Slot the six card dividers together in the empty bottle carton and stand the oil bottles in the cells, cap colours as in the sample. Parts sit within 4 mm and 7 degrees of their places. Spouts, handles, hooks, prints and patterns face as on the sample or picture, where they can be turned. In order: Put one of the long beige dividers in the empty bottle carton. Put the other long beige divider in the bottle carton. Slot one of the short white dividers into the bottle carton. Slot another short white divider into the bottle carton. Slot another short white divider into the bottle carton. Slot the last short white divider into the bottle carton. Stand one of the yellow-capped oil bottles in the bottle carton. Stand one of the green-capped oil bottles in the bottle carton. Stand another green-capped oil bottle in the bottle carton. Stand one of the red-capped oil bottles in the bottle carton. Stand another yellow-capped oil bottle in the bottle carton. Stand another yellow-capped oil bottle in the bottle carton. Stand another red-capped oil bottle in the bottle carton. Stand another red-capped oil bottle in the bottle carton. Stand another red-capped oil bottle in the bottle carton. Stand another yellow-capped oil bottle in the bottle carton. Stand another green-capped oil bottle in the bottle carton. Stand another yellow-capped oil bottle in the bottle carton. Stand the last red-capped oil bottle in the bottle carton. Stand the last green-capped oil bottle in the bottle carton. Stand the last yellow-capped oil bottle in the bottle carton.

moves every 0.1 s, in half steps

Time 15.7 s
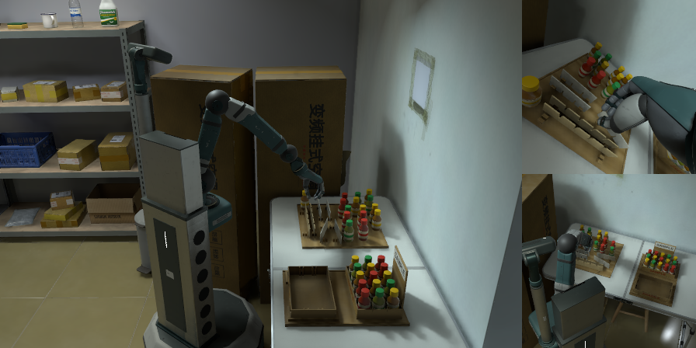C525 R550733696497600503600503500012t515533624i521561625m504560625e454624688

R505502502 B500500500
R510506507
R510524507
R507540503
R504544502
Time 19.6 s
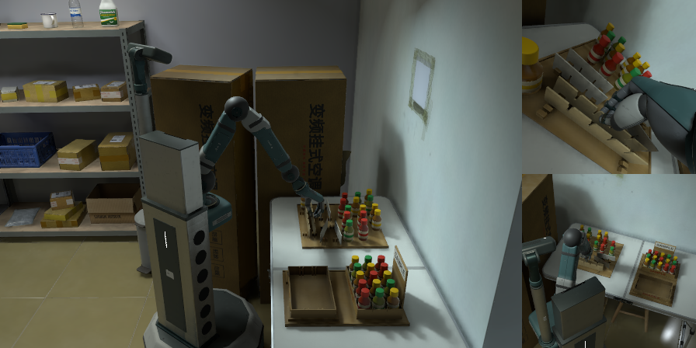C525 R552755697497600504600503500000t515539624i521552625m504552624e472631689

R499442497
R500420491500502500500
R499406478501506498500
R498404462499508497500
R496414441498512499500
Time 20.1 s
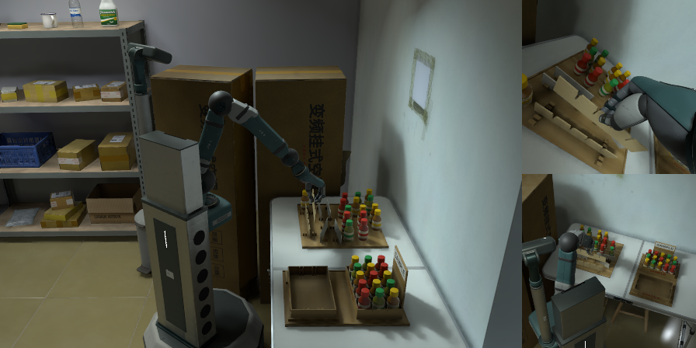C525 R552733693499600504600501496000t515539624i521552625m504552625e456625687

R494430421498518499500t501512496i500493497m501496498
R495450405499522497500
R494466396499524497500
R493482389499524497500
R493492385497524497500
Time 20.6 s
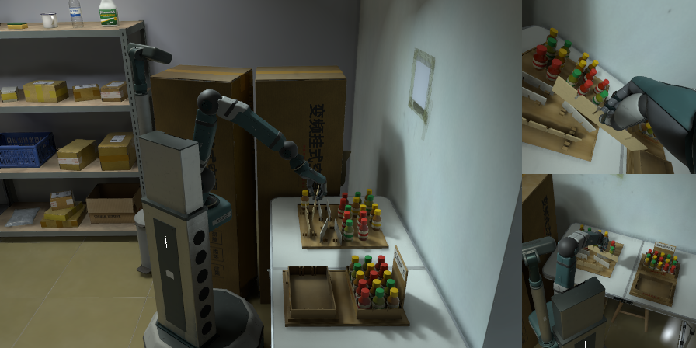C525 R551720668502600503597499476000t515539624i521552625m505552625e447623684

R494498383497524497500
R494500383496524498500
R491502384496522498500
R492502382497522497500
R492502382497522497500
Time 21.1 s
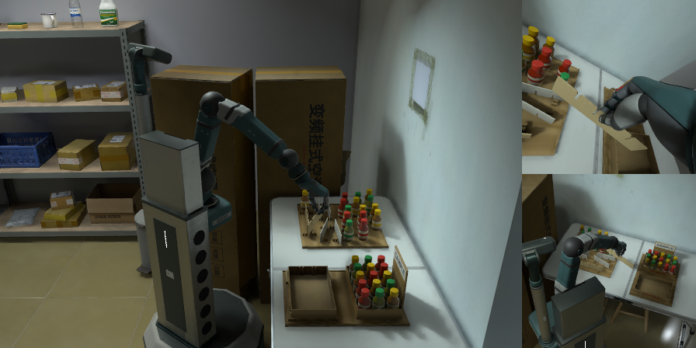C525 R550720638504600501589496455000t515539624i521552625m505552625e451624679

R490502381496520498500
R490504383496520498500
R491504384495520496500
R491504384495518498500
R491506386496516498500
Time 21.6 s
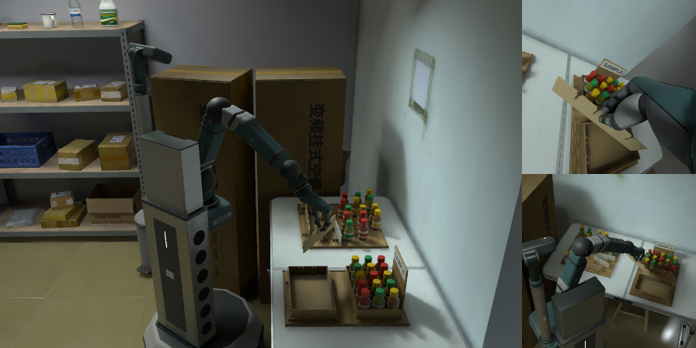C525 R549720607506600497579493440000t515539624i521552625m505552625e458627669

R491512390496516498500
R492518397496514498500
R495524414498512499500
R496528437498508499500
R496526461498504499500
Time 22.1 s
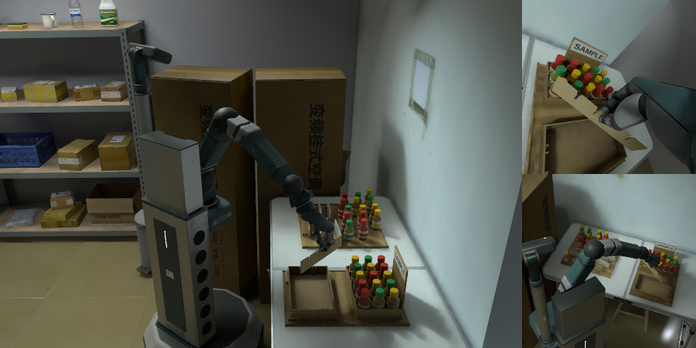C525 R548725583506600495572492431000t515539624i521552625m505552625e465634657

R495520482498502499500
R496510494
hold
R500502500
hold
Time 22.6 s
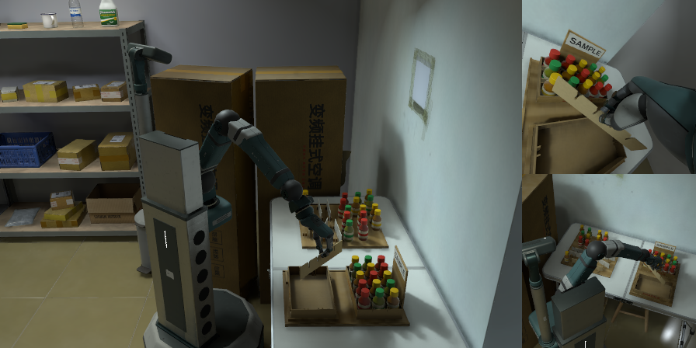C525 R547727581507600494571491430000t515539624i521552625m505552625e465635655

hold
B496500503
B489500509
B481500515
B473500520
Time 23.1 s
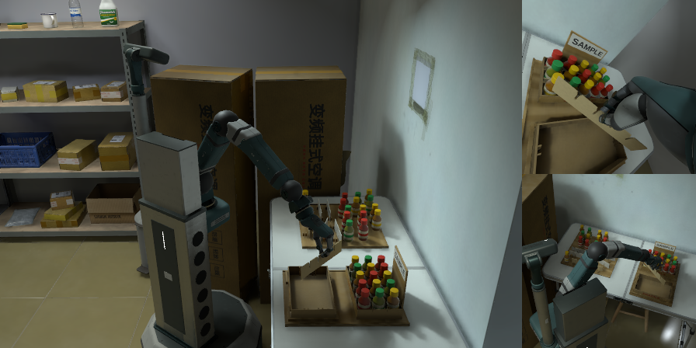C525 R547728581507600494573491432000t515539624i521552625m505552625e463635653

B466499526
R500500500 B460499532
Ri499494498m500495498 B454499536
B448498541
R500500500 B442498548
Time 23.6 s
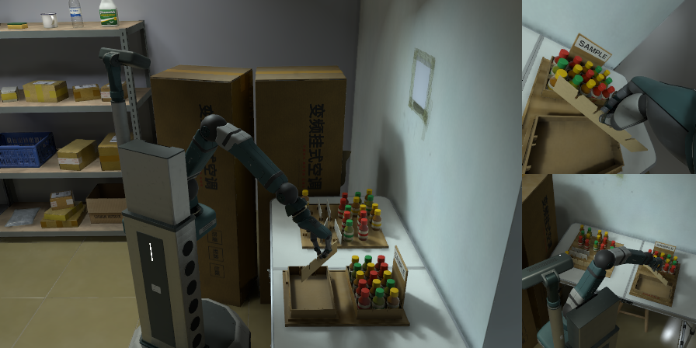C525 R545728579508600495581491442000t515539624i521552625m504552625e453635639

B439497550
B435497554
B433497555
R500500500 B431496556
B430496558
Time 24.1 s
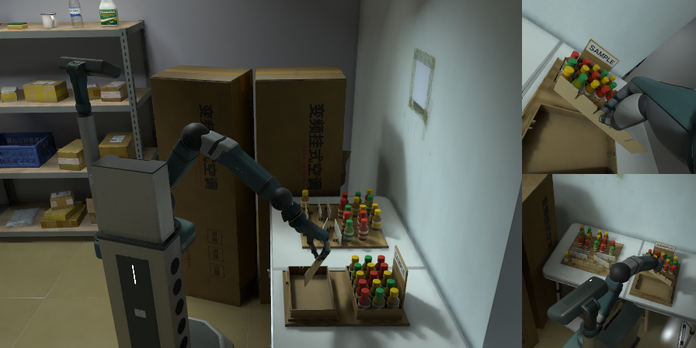C525 R543728576508600497591491460000t515539624i521552625m504552625e440635616

B430496557
B431496556
B433496555
B436497551
B438497549
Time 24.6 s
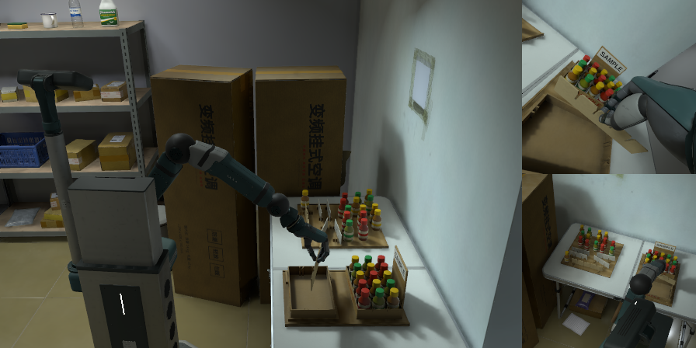C525 R541728573509600499598491481000t515539624i521552625m504552625e432635589

B443497547
B449497543
R501500503 B454498537
B460498531
B467499526
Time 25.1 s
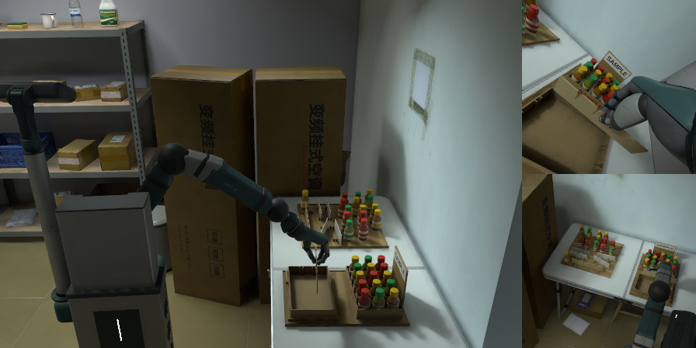C525 R540728570509600500600491497000t515539624i521552625m504552625e430635569

R499500502 B474499520
B481499514
R501500498 B489499508
hold
hold
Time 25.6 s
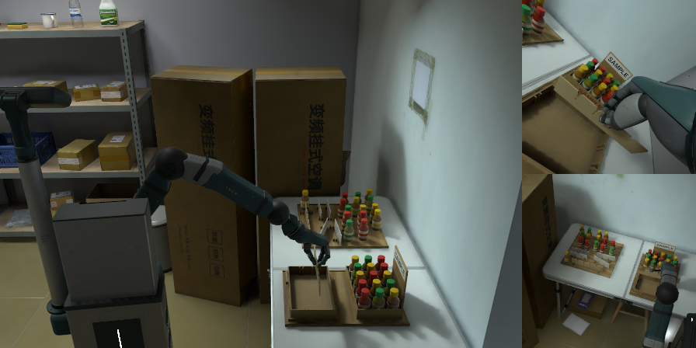C525 R540728567509600501600491501000t515539624i521552625m504552625e430635562

hold
hold
hold
hold
hold
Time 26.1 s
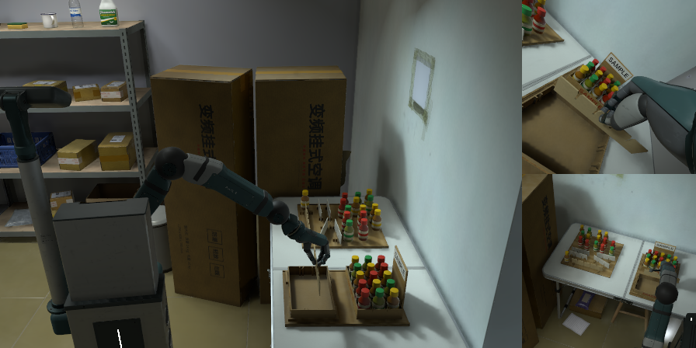C525 R540728568509600501600491502000t515539624i521552625m504552625e430635562

hold
R502494505 B500500500
R505488513499498502500
R511494520499496502500
R514506526499494502500
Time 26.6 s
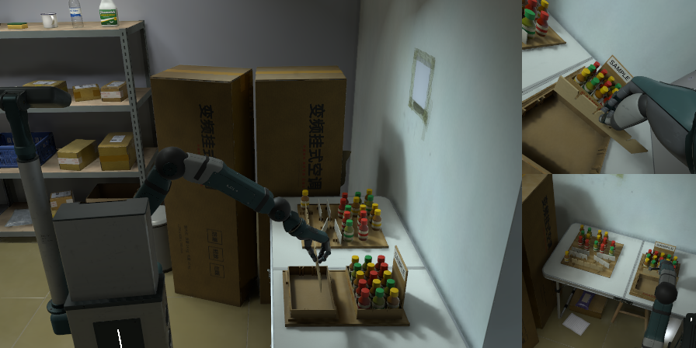C525 R541726571508600501600492503000t515539624i521552625m504552625e430635563

R512528523498494504500
R508542517
R505548509500498500500
R501548503
R500538500500500500500
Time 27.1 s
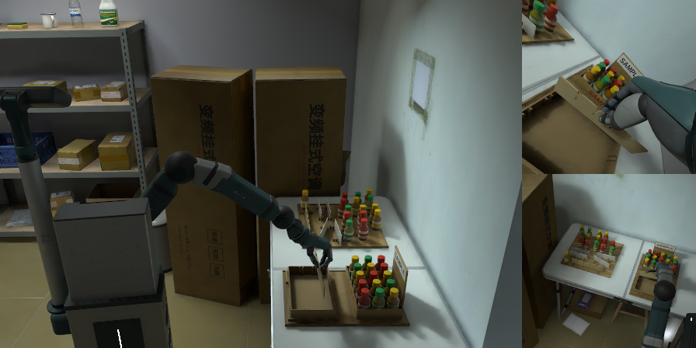C525 R543737575506600500600494507000t515539624i521552625m504552625e437640564

R500528500
R500518500t501511496m500495497
R500514500
R500508500
hold
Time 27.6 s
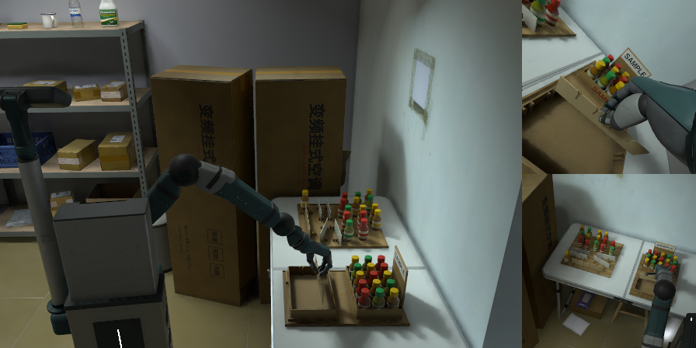C525 R543742575506600500600494507000t515539624i521552625m504551624e439642564

hold
R496502500
R494506499503502499500
R494506499503504497500
R494508499
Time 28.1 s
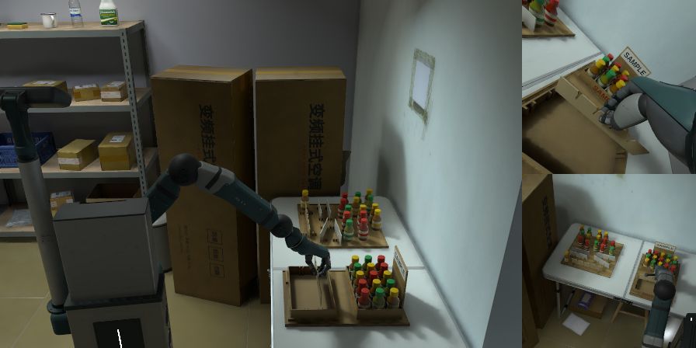C525 R542743575508600501600492505000t515539624i521552625m504551624e439641564

R496508500
R500510500
R500510500
R500508500
R499504502
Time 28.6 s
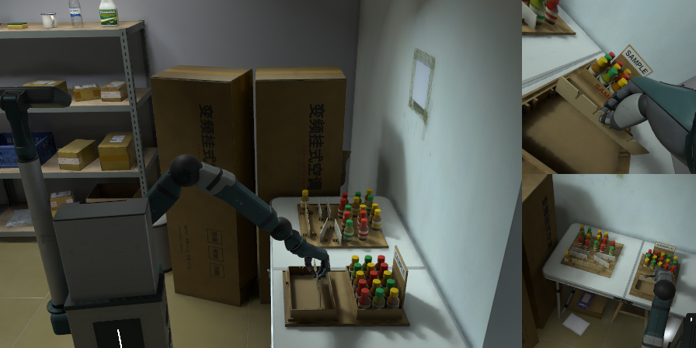C525 R542746575508600501600492505000t515539624i521552625m504551624e439642564

R500502504
R499500506
R499500506
R500502504
R502504501
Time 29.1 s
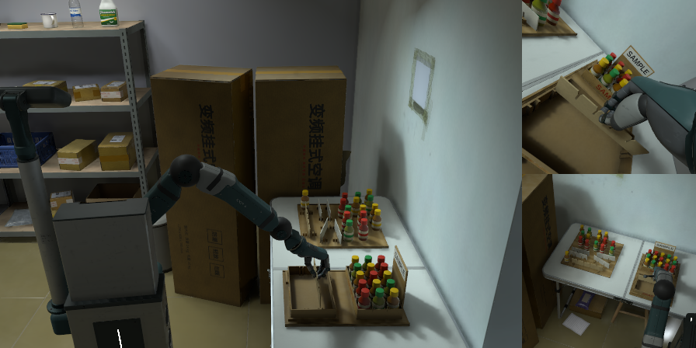C525 R542746576507600502600492505000t515539624i521552625m504551624e440642565

R500504500
R500504500
R500506500
R500508500
R500508500
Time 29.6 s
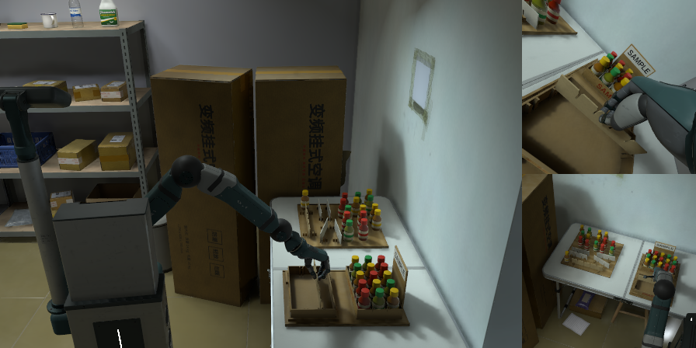C525 R542748576508600502600492505000t515539624i521552625m504552624e440643565

R501508498
hold
R500502500
hold
hold
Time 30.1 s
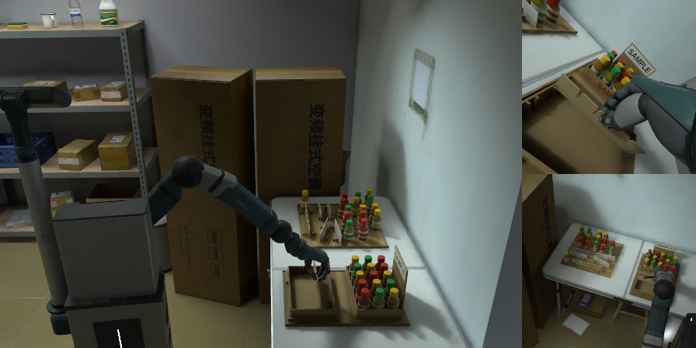C525 R542748575508600502600492505000t515539624i521552625m504552624e441643565

R499502502t500511496i500494497
R499504502498498499500
R500504500497496501500
R500504500497496501500
R500504500497496501500
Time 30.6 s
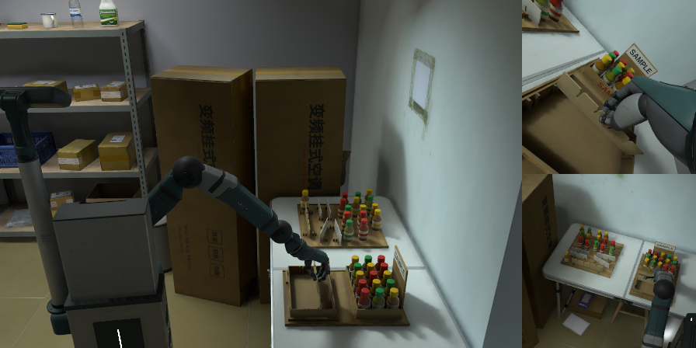C525 R542749575507600500599493507000t515539624i521552624m504551624e441644565

R499506502497496501500
R501508503
R502510501498498499500
R500516500
R500522500
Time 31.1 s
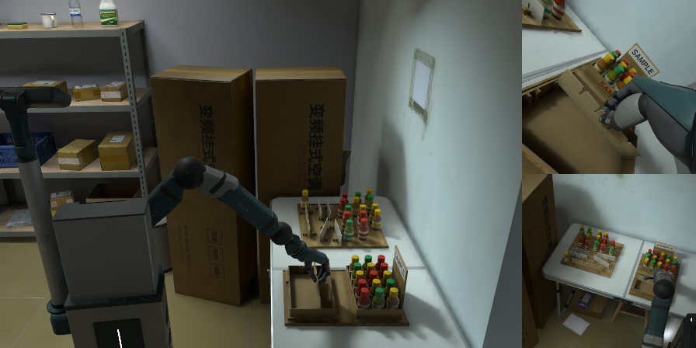C525 R542751575508600499599492509000t515539624i521552624m504551624e442644565

R499528502
R497532501
R497532501t502512496m500497500
hold
hold
R497526501
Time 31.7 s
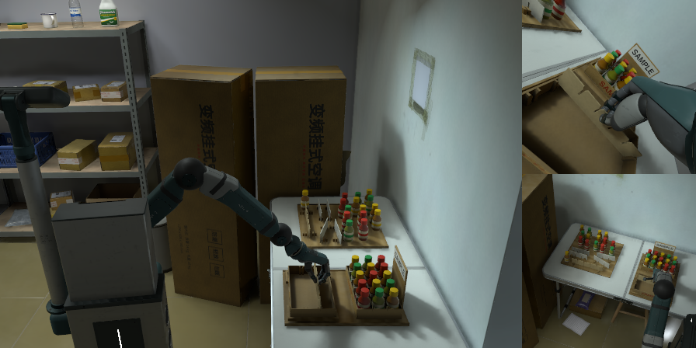C525 R542751575509600499599491509000t515540623i521553624m504551625e443645565

R497520501
R497516501
R497510501
R499506502
R500504500
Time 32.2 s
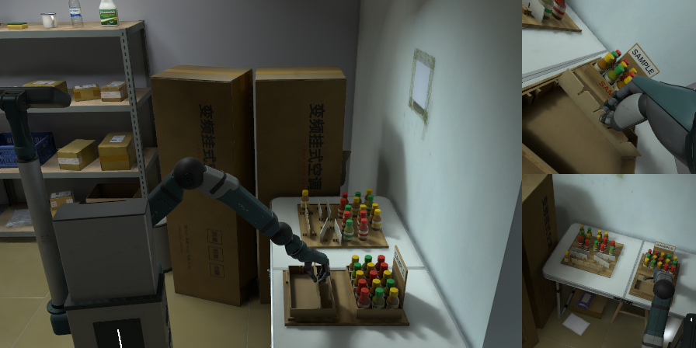C525 R542751575508600499599492509000t515540623i521553625m504552625e442645565

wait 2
Rt501509497i499494498m501497498
Rt500503499i500498499m500499499
Rt500499500i500501500m500501500
Rt500497500i500503500m499503500
Rt500495500i500505500m500505500
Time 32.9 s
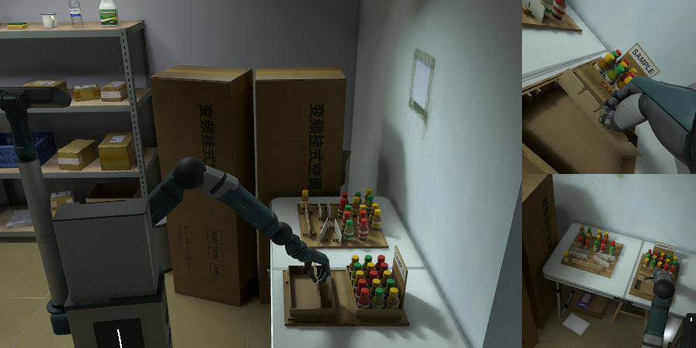C525 R542751575508600499599493509001t515538624i521555625m504553625e442645565

Rt500491500i500509500m500512500
Rm500509500
Rt500496501i500505501m500506500
R500498500
R500488500
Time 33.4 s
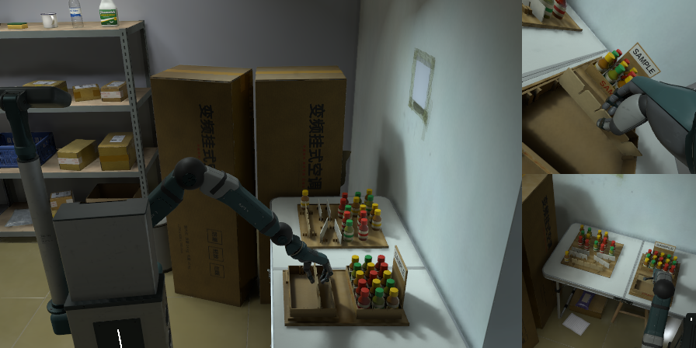C525 R542751575507600499599493509018t515530624i521563625m504563625e442645565

R499476502
R498464505
R499454513500498500500
R496460529500494500500
R494470546500492500500
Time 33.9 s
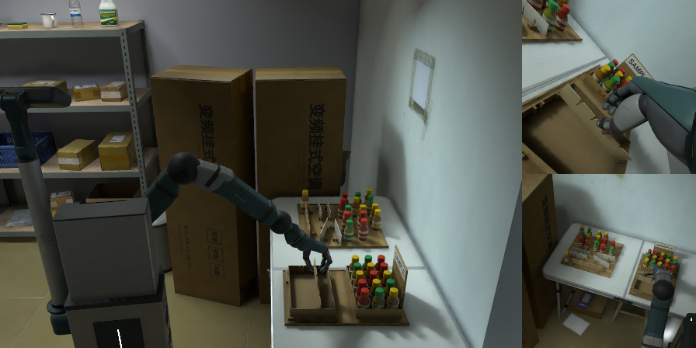C525 R542742579508600499599493511018t515530625i521563626m504563625e438641566

R492486560500490500500
R492496565500488500500
R492506556500490500500
R494510541500492500500
R496514524
